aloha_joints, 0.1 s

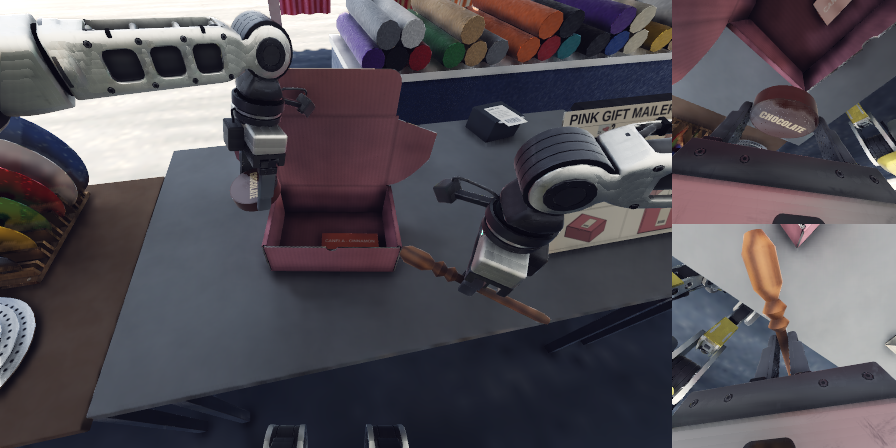R joints 109 57 -121 135 87 -72 15, 309 -200 152, 0 1 -100, 87 -50 0, 13. L joints 96 25 -98 85 96 -101 -1, 463 140 203, -13 23 -96, -87 -49 0, 83. Torso joints 427. Base. Head 0 50. Camera 117 0 516, 64 0 -77, 0 -100 0
[1.678, 0.429, -1.715, 1.477, 1.672, -1.754, -0.018, 0.76, 1.903, 0.988, -2.111, 2.349, 1.520, -1.255, 0.268, 0.12, 0.427, 0.000, 0.000, 0.000, 0.001, 0.874]

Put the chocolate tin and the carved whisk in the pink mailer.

[1.594, 0.209, -1.762, 1.235, 1.636, -1.769, -0.042, 0.73, 1.902, 0.984, -2.111, 2.347, 1.519, -1.256, 0.273, 0.10, 0.427, 0.000, 0.000, 0.000, 0.001, 0.874]
